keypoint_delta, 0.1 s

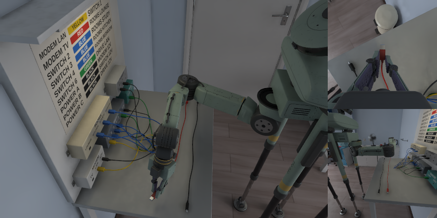R -25 823 464, -15 96 -22, -82 1 58, 14. Base. Camera 894, 0 67 75, 100 0 0

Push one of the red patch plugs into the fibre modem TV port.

R480497502477500511503500501 B500500500
